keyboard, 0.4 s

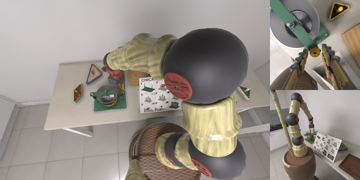R -101 688 361, 0 100 1, 50 -1 86, 39. Camera 873, 0 89 46, 100 0 0

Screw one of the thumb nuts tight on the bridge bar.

> a1 f1 q44
